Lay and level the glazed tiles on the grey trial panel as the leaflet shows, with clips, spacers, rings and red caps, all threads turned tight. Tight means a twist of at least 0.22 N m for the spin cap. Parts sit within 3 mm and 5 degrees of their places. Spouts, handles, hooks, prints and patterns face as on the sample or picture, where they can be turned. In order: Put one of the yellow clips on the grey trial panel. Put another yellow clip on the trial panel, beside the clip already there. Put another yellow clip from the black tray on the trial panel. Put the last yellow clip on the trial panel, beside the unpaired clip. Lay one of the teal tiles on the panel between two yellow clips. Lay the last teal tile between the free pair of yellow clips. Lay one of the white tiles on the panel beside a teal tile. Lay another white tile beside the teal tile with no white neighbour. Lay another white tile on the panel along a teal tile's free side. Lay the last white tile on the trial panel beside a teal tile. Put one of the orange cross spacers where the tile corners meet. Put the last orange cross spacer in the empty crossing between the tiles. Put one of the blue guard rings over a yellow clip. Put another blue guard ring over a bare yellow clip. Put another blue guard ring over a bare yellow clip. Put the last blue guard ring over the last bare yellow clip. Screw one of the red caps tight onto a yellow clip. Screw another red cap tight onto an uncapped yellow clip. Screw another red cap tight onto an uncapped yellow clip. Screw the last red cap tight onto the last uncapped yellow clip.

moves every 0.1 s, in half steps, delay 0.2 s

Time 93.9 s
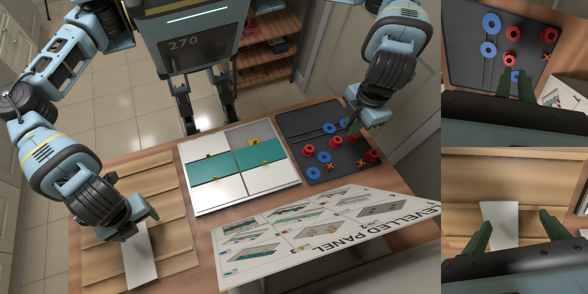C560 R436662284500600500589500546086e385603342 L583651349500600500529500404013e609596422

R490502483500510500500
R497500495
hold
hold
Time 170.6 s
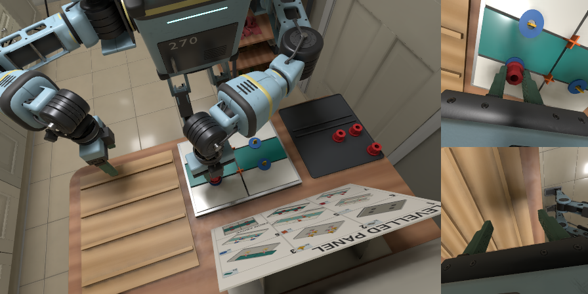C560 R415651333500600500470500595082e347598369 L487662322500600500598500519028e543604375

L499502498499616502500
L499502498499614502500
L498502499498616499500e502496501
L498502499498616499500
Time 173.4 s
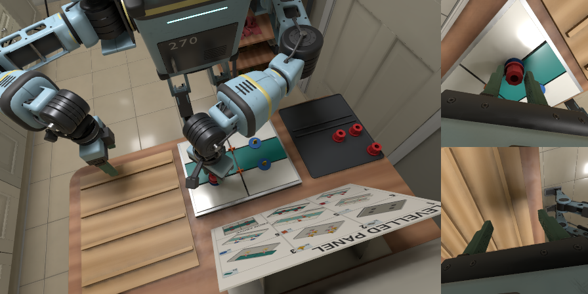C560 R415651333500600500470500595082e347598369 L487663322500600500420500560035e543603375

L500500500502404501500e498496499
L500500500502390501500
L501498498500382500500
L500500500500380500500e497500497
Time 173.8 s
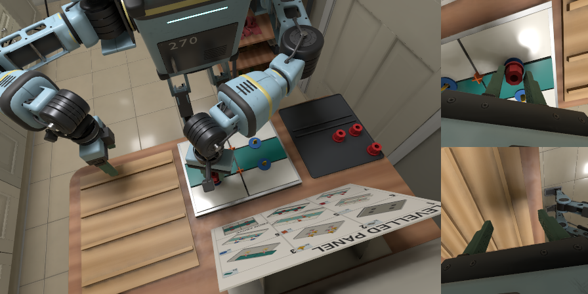C560 R415651333500600500470500595082e347598369 L487663322500600500400500501035e543603375

L500500500502380501500
L500500500502380501500
L500500500500380500500e500500500
L500500500500378500500
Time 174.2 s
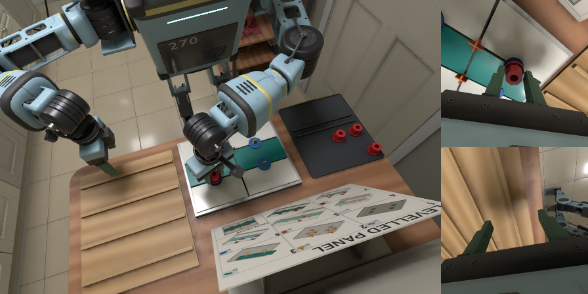C560 R415651333500600500470500595082e347598369 L487663322500600500436500423035e543603375

L500498500502380501500
L500500500502380501500e498500499
L500500500500380500500
L500500500500380500500
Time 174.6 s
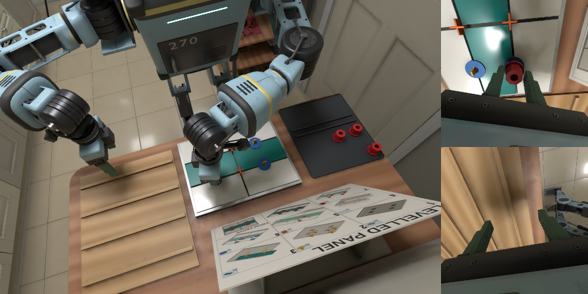C560 R415651333500600500470500595082e347598369 L487662322500600500508500400035e543604375

L500500500502380501500e501500502
L500500500502380501500
L500500500500380500500
L499502502500380500500e502502501
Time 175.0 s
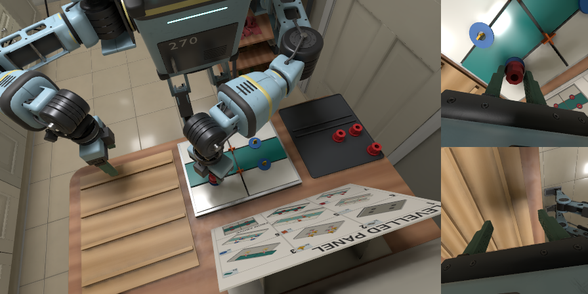C560 R415651333500600500470500595082e347598369 L487662322500600500588500453035e543603375

L500500500500380500500
L501498498500380500500
L500500500501380502500e502500501
L500500500501380502500
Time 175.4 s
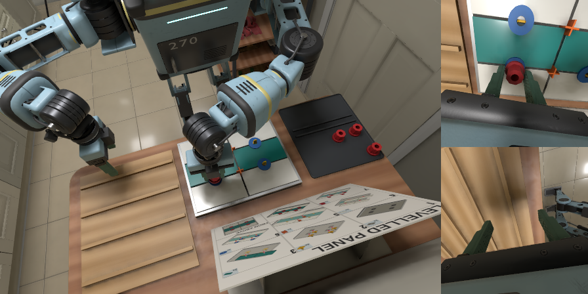C560 R415651333500600500470500595082e347598369 L487662322501600500592499538035e543604375

L500498500500380500500
L500500500500382500500e499502498
L500500500500396500500
L502500501500414500500
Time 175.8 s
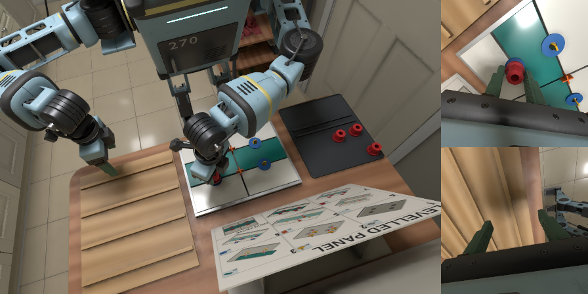C560 R415651333500600500470500595082e347598369 L487662322500600500539500592035e543605375

L500500500500448500500
hold
hold
hold
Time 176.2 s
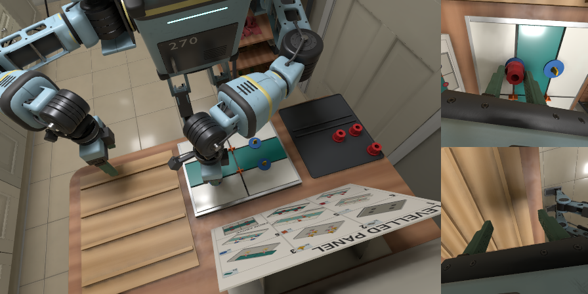C560 R415651333500600500470500595082e347598369 L487662322500600500488500599035e543605375

L500500500500500500465
hold
hold
hold
L500500500500518500500
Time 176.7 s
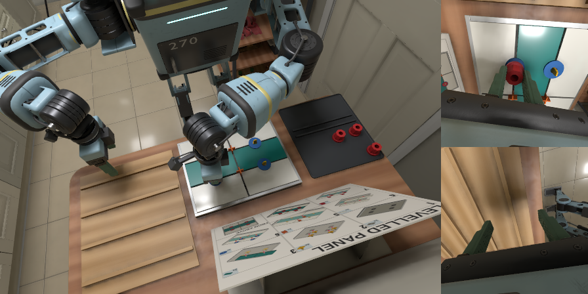C560 R415651333500600500470500595082e347598369 L487662322500600500488500599028e543605375

L500500500500552500500
L500500500500584500500e500494500
L500500500500604500500
L500500500500616500500
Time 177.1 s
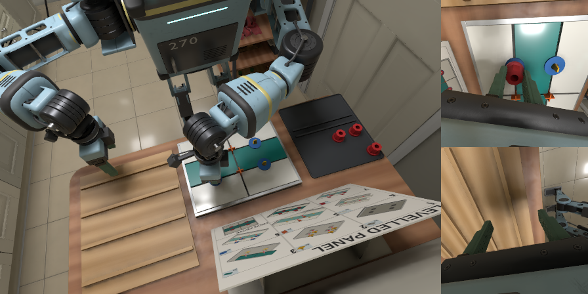C560 R415651333500600500470500595082e347598369 L487662322500600500513500599028e543605375

L500500500500620500500e500494500
L500500500498620499500
L500500500498620499500
L501500498500620500500e500496500
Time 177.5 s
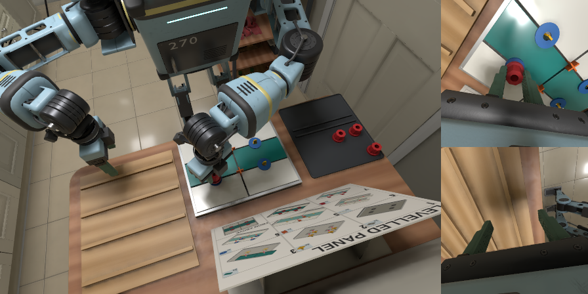C560 R415651333500600500470500595082e347598369 L487663322500600501583499556028e543604375

L499500498500620500500
L499500498498620499500
L498500499498622499500e502496501
L500500500498620501500
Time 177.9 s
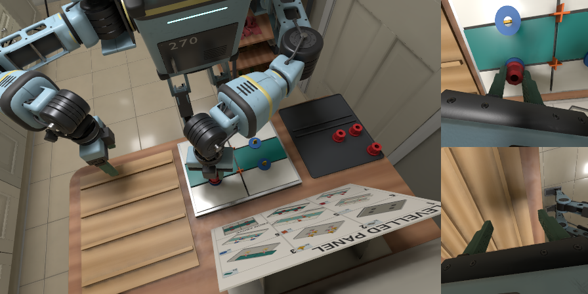C560 R415651333500600500470500595082e347598369 L487663322500600501598500482028e543604375

L500500500499620502500
L498500499500620500500e499496502
L498500499498620499500
L498500499498620499500
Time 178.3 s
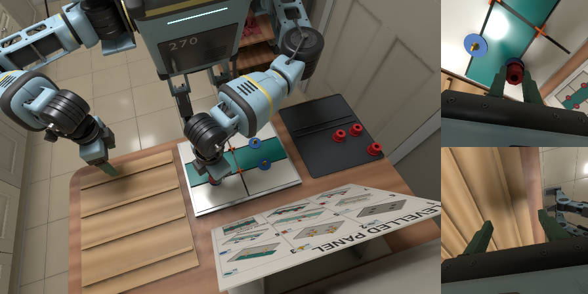C560 R415651333500600500470500595082e347598369 L488663322500600501538501407028e543603375

L500500500499620502500e504498501
L498500499499620502500
L498500501498620499500
L498500501498622499500e500498500
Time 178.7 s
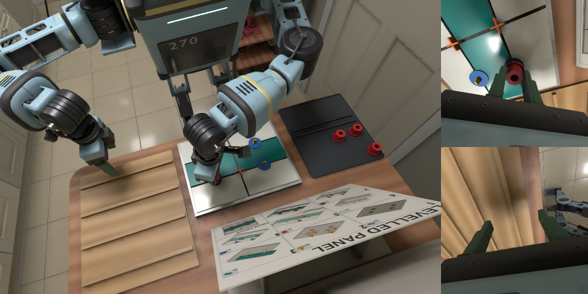C560 R415651333500600500470500595082e347598369 L488663322500600500452500412028e543603375

L499500502500622500500
L500500500500620500500
L500500500499620502500e502498499
L500500500500612500500
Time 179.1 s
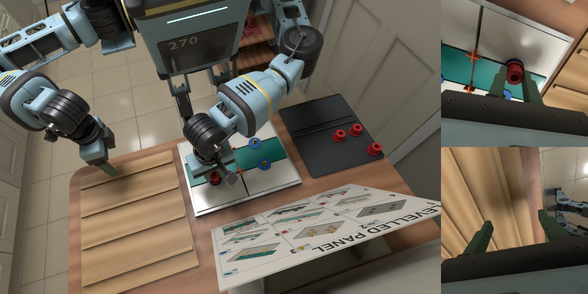C560 R415651333500600500470500595082e347598369 L487663322501600500402501482028e543603375

L500500500500598500500
L500500500500568500500
L500500500500532500500
hold
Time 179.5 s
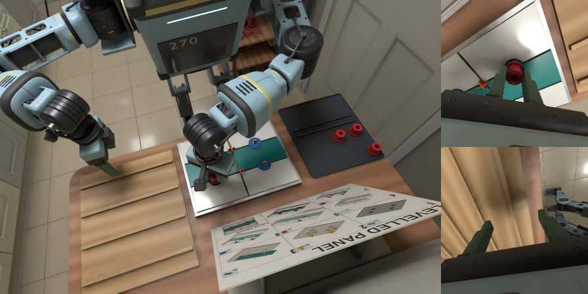C560 R415651333500600500470500595082e347598369 L487663322500600500417500555028e543603375

hold
L500500500500500500510
L500500500500500500507
hold
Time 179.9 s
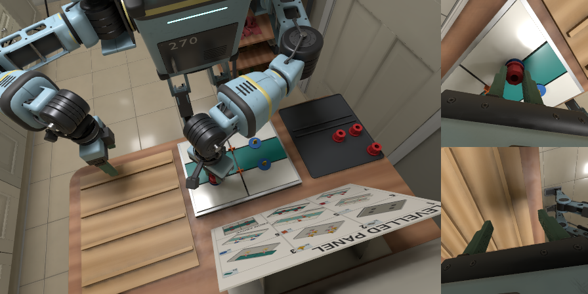C560 R415651333500600500470500595082e347598369 L487663322501600500421500562028e543603375

hold
L500500500500494500500
L500500500499466502500e501494498
L500500500499432502500
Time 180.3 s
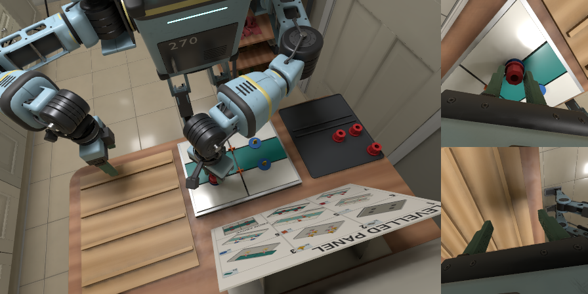C560 R415651333500600500470500595082e347598369 L487663322501600500421500562035e543603375

L500500500502404501500
L500500500502388501500
L500500500500382500500e500498500
L500500500500382500500
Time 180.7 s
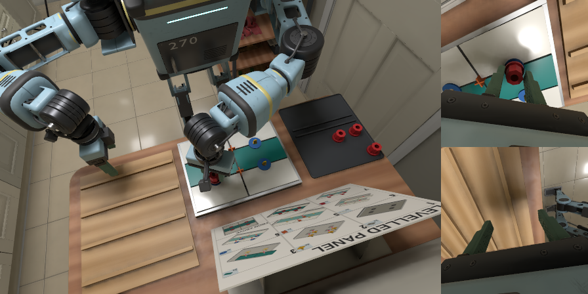C560 R415651333500600500470500595082e347598369 L487663322500600500401500511035e543603375

L500500500500380500500
L500502500502380501500e500500500
L500500500502380501500
L500498500500380500500
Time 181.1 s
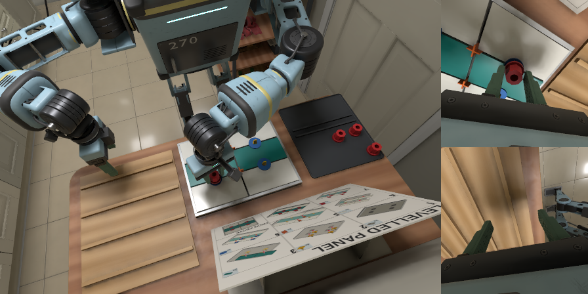C560 R415651333500600500470500595082e347598369 L487663322500600500428500430035e543603375

L499500502500380500500e500500500
L500500500502380501500
L500500500502380501500
L500502500502380501500e500500500
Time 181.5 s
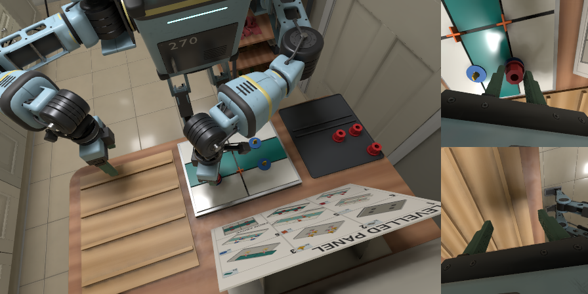C560 R415651333500600500470500595082e347598369 L487663322500600500509500400035e543603375

L500500500500380500500
L500498500500380500500
L500500500500380500500
L500500500500380500500e500500500
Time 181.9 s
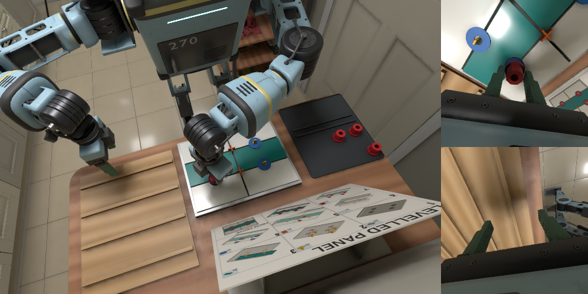C560 R415651333500600500470500595082e347598369 L487663322500600500583500444035e543604375

L500500500502380501500
L500498500501382502500
L500500500500382500500e502500501
L500500500500380500500
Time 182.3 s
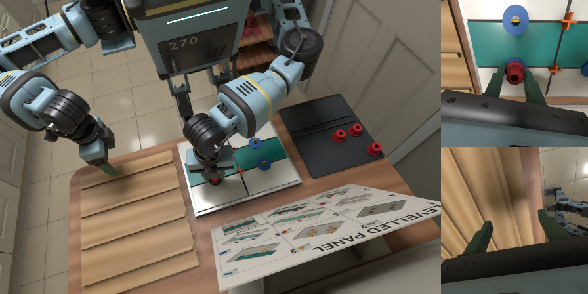C560 R415651333500600500470500595082e347598369 L487663322500600501596500529035e543605375

L500500500500380500500
L500500500500382500500e500500500
L500500500502396501500
L500500500500414500500
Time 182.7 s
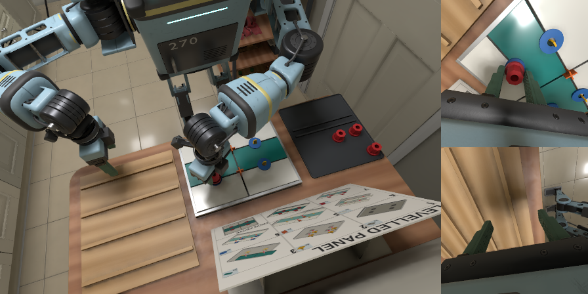C560 R415651333500600500470500595082e347598369 L487663322500600500539500592035e543605375

L500500500500448500500
L500500500
hold
hold
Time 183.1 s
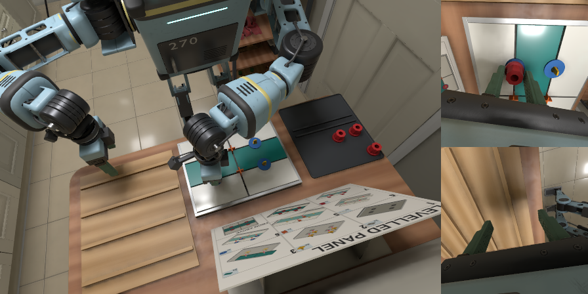C560 R415651333500600500470500595082e347598369 L487663322500600500488500599035e543606375

L500500500500500500465
hold
hold
hold
L500500500500520500500
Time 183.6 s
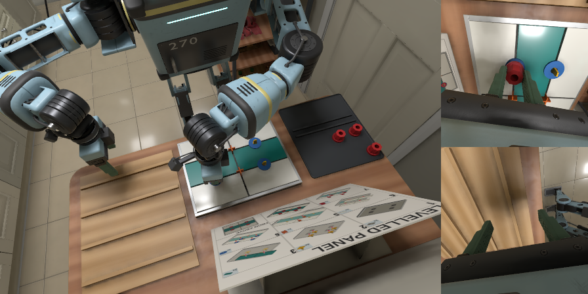C560 R415651333500600500470500595082e347598369 L487663322500600500488500599028e543606375

L500500500500552500500
L500502500500582500500e502494501
L500502500500604500500
L500502500500616500500
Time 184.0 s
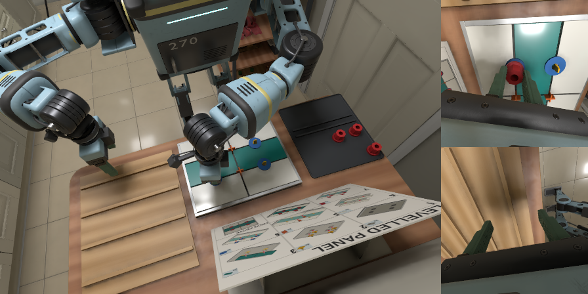C560 R415651333500600500470500595082e347598369 L487663322500600500513500599028e543605375

L500502500500620500500e500496500
L500502500498620499500
L500502500498620499500
L500502500500620500500e500496500
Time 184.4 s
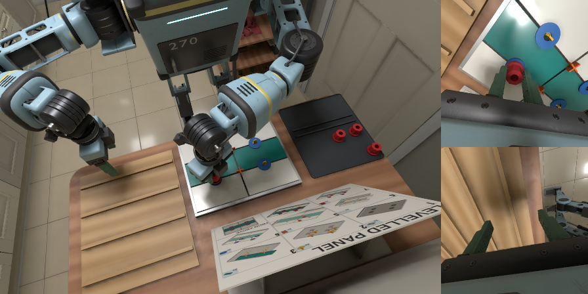C560 R415651333500600500470500595082e347598369 L487663322500600500583500556028e543605375

L500502500500620500500
L500502500498622499500
L500502500498622499500e500496500
L498502499500620500500
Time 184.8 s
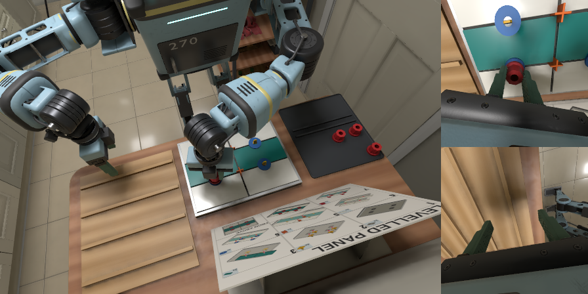C560 R415651333500600500470500595082e347598369 L487663322500600500596500471028e544604375

L498502499500620500500
L498502499498618499500
L498502499498620499500e502496501
L498502499499620502500
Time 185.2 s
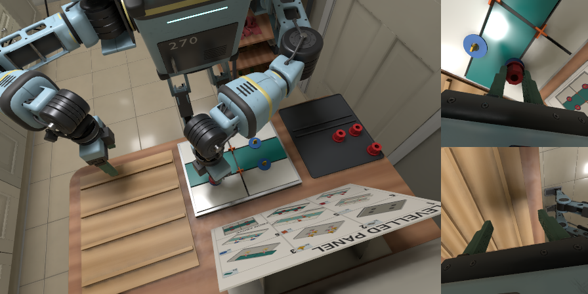C560 R415651333500600500470500595082e347598369 L488663322500600501548500412028e543604375

L498502499499620502500
L498502499498620499500e502496501
L498502499498622499500
L498502499500620500500
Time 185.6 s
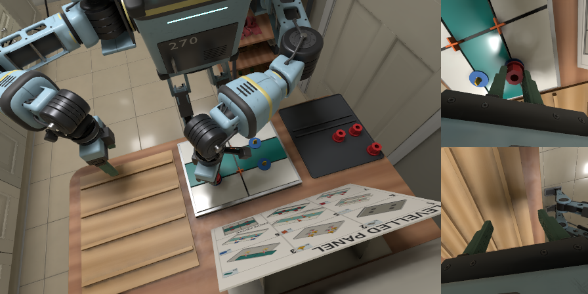C560 R415651333500600500470500595082e347598369 L488664322500600501462501407028e543604375

L500502500499620502500e501498498
L500502500499620502500
L499502502499620502500
L499502502500612500500
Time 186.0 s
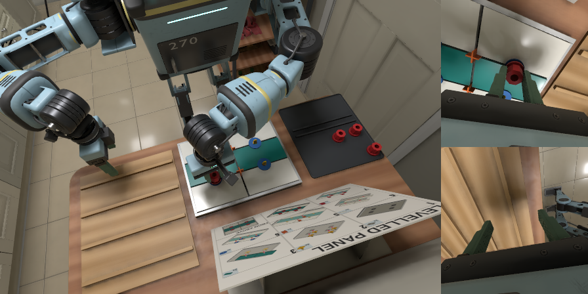C560 R415651333500600500470500595082e347598369 L488664322501600500404501471028e543603375

L499502502500598500500e500496500
L500502500500570500500
L500502500500534500500
hold
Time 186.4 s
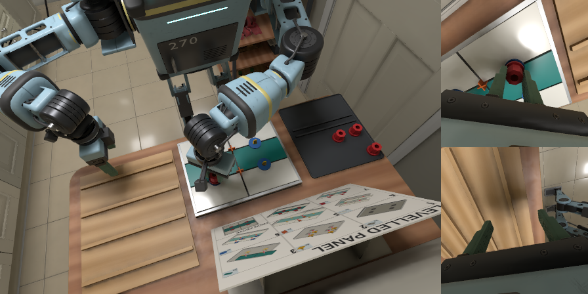C560 R415651333500600500470500595082e347598369 L488664322500600500417500555028e543603375

hold
L500502500502498501510
L500502500500498500507
L500500500500500500500
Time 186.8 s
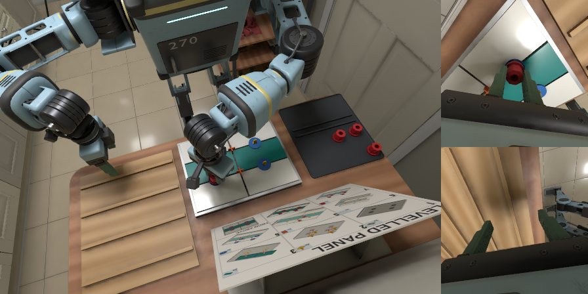C560 R415651333500600500470500595082e347598369 L488664322500600500422500562028e543603375

L500498500
L500498500500494500500
L500500500500464500500
L500500500500432500500
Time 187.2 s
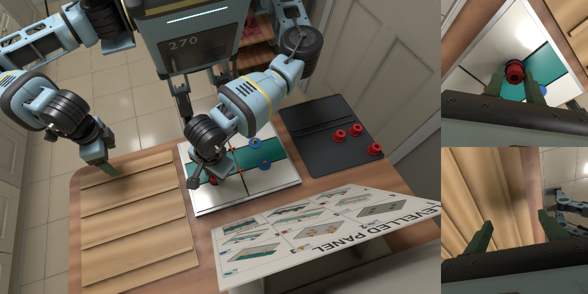C560 R415651333500600500470500595082e347598369 L488664322500600500422500562035e543603375

L500500500500404500500e502500501
L500500500500388500500
L500500500502382501500
L500500500501380502500e499498498
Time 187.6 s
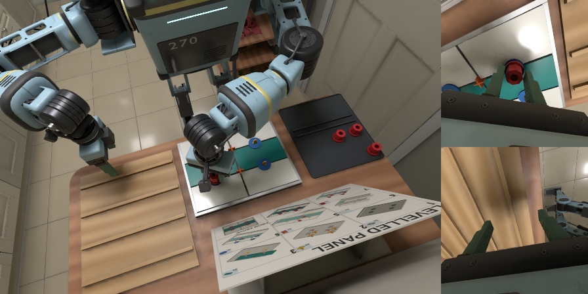C560 R415651333500600500470500595082e347598369 L487664322501600500401501511035e543603375

L500502500500380500500
L500500500500380500500
L500500500502380501500
L502500499502380501500e500498500
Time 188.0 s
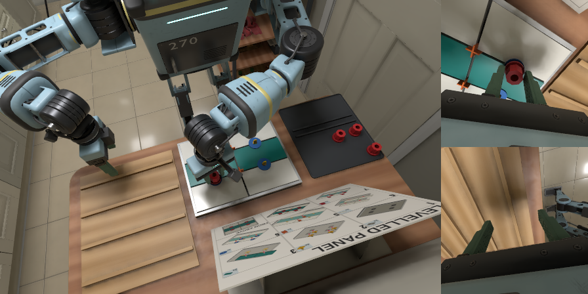C560 R415651333500600500470500595082e347598369 L487664322500600500428500431035e543604375

L500500500500380500500
L500498500500380500500
L500500500502380501500e500502500
L500500500502380501500
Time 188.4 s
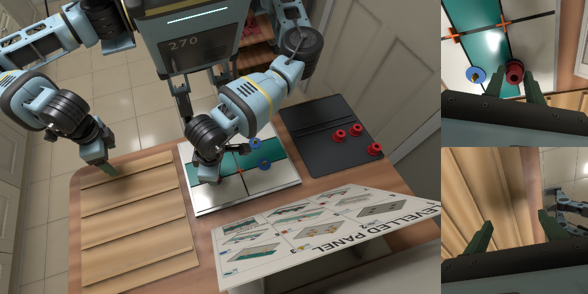C560 R415651333500600500470500595082e347598369 L487664322500600500508500400035e543604375

L500500500500378500500
L500500500500380500500e500500500
L500500500502380501500
L500500500502380501500
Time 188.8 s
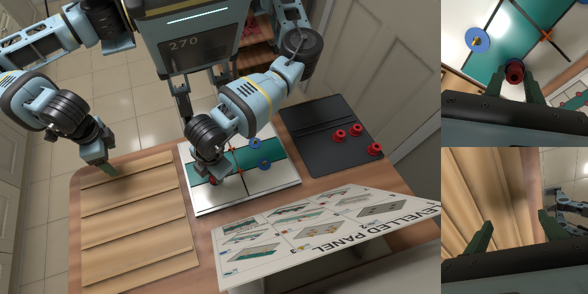C560 R415651333500600500470500595082e347598369 L487664322500600500583500444035e544605375

L499502502502380501500e500500500
L500500500500380500500
L500498500500380500500
L500500500500380500500
